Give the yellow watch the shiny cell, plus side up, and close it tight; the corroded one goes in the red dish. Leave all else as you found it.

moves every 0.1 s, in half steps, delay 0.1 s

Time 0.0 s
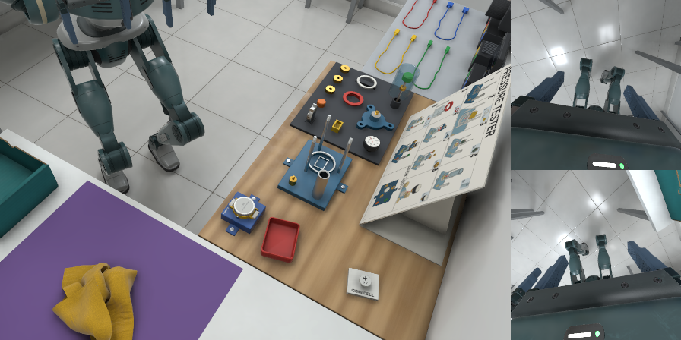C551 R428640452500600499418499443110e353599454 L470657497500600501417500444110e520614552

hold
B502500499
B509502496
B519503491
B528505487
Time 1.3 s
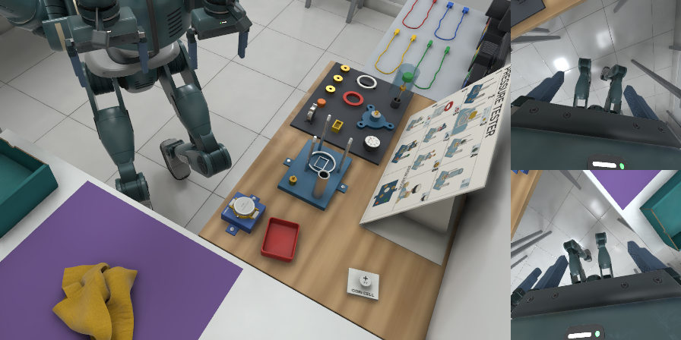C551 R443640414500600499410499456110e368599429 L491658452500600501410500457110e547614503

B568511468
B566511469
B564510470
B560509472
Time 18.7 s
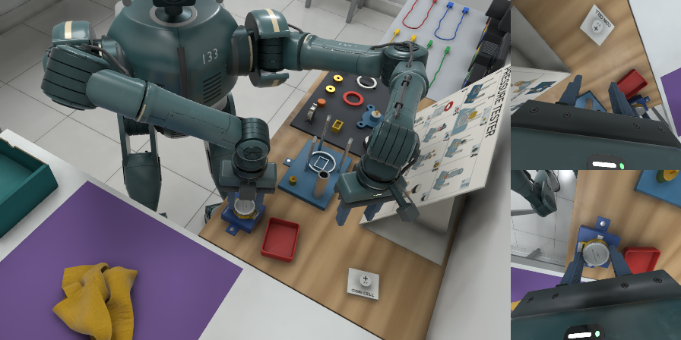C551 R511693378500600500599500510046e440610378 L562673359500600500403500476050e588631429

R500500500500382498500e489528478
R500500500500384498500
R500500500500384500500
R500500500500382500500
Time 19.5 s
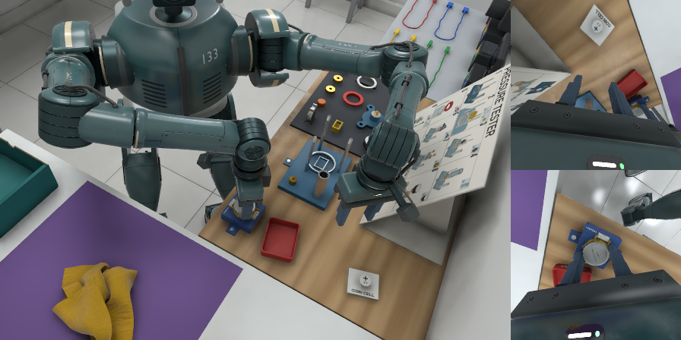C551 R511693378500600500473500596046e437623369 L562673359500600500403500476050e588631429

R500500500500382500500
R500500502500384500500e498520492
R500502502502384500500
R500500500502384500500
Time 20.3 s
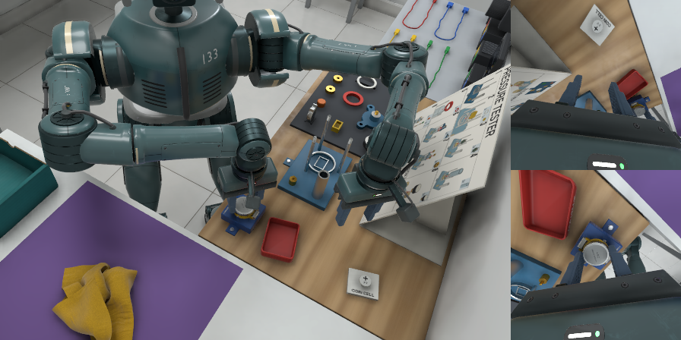C551 R511693378500600500410500457046e436632366 L562673359500600500403500476050e588631429

R500502500500384500500
R500502500500384500500
R500502500500392500510
R500502500500430500508
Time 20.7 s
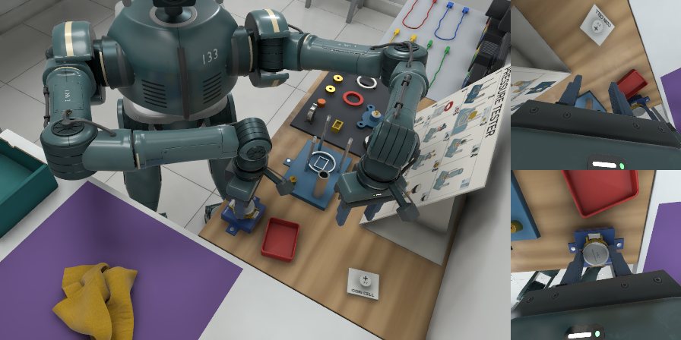C551 R511693378500600500474500404046e436637365 L562673359500600500403500476050e588631429

hold
hold
hold
hold
R500498500500548500500e498486502
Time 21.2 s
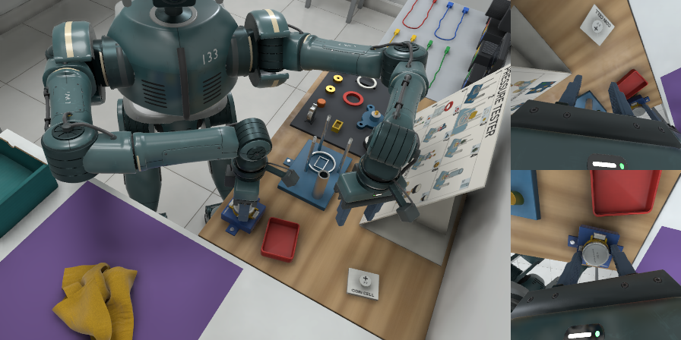C551 R511693378500600500494500400054e436638365 L562673359500600500403500476050e588631429

R500498500500596500500
R500500500500616500500
R500500500500618500500
R500500500500618500500
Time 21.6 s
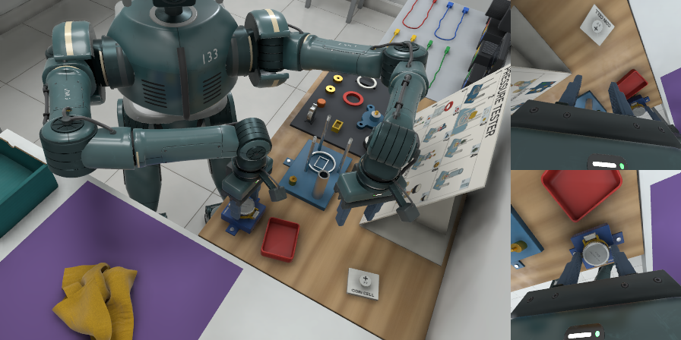C551 R511693378500600500433500426054e436635365 L562673359500600500403500476050e588631429

R500500500500616500500e501478506
R500500500500618500500
R498500500500618500500
R500500500502616500500
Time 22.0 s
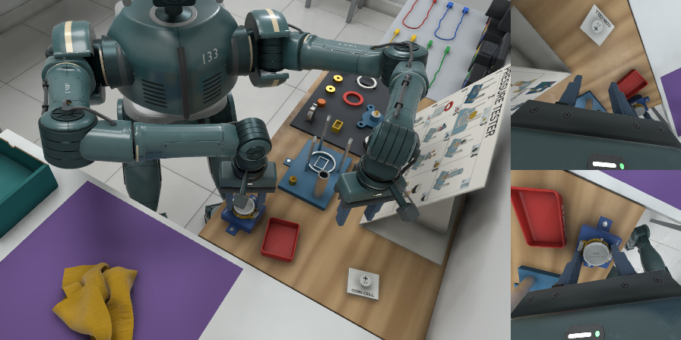C551 R511693378500600500400500493054e436631366 L562673359500600500403500476050e588631429

R500500500500618500500e500476508
R500500500500618500500
R500500500500618502500
R500500500502618502500
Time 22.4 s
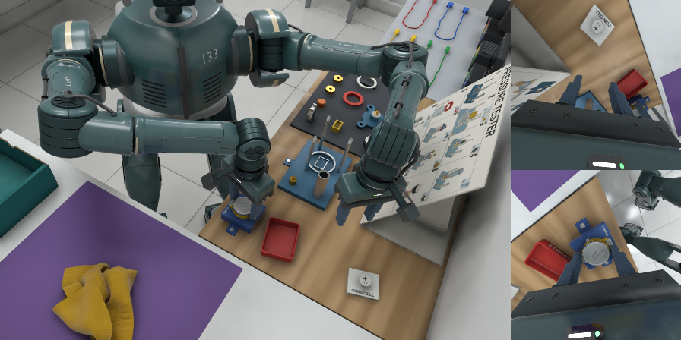C551 R511693378500600500439500579054e436626368 L562673359500600500403500476050e588631429

R500500500500618500500e503470514
R500498500500618500500
R500498502500616500500
R500500500500616500500
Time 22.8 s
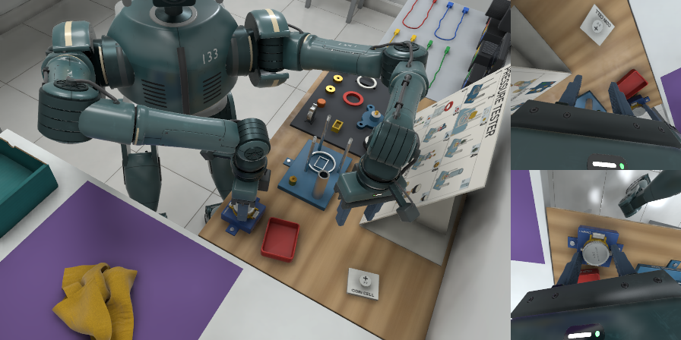C551 R511693378500600500523500597054e437621370 L562673359500600500403500476050e588631429

R500500500500616502500
R500500500500618502500e512466524
R500500500500618502500
R500500502500616500500
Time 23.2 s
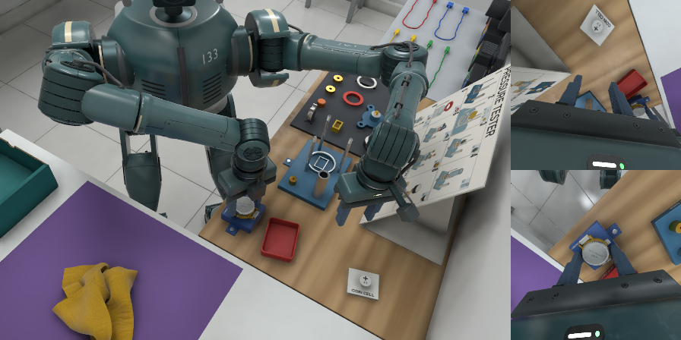C551 R511693378500600500584500555054e439615374 L562673359500600500403500476050e588631429

R500498500500608500483
R500498500500568500500
R500500500500526500500
hold
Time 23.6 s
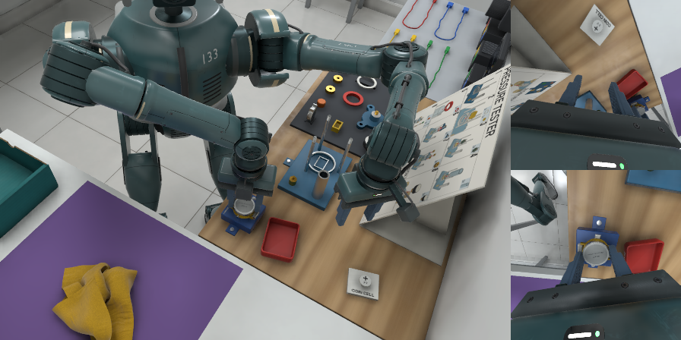C551 R511693378500600500599499484046e440609379 L562673359500600500403500476050e588631429

R500500500500492500500
R500500500500450500500
R500500500500406500500
R500500500500386500500
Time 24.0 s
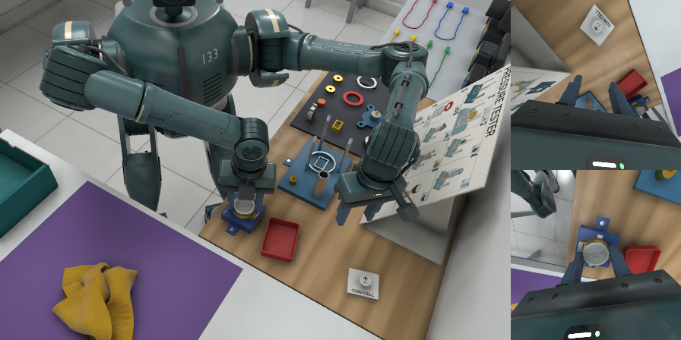C551 R511693378500600500600500498046e440610378 L562673359500600500403500476050e588631429

R500500500500384500500
R500500500500384498500e492526481
R500502500500382498500
R500502500500382500500
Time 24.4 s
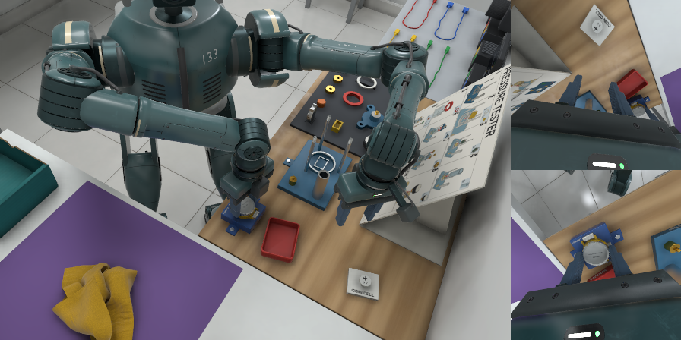C551 R511693378500600500558500581046e438617373 L562673359500600500403500476050e588631429

R500502500500382500500
R500502500502382498500
R500502500502384498500e497524488
R500502500500384500500
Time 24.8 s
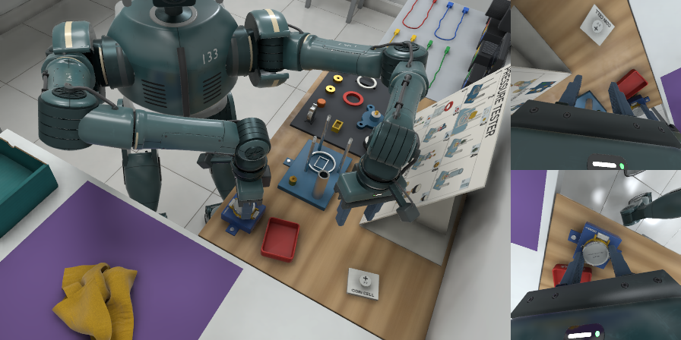C551 R511693378500600500474500597046e437623369 L562673359500600500403500476050e588631429

R500502500500384500500
R500502500500382500500
R500502500500382500500
R500502500500382500500
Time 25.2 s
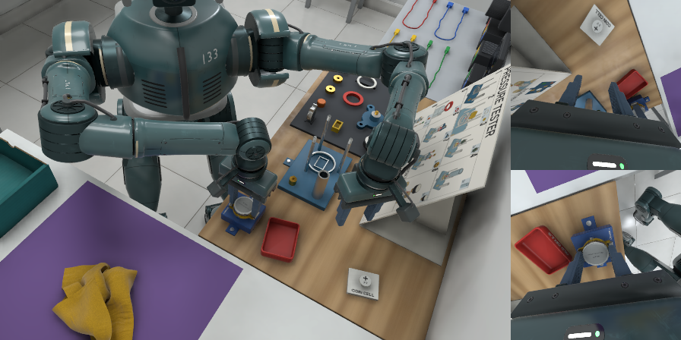C551 R511693378500600500409500542046e436628367 L562673359500600500403500476050e588631429

R500502500502382500500e499518494
R500502500502382500500
R500502500500384498500
R500502500500382498500
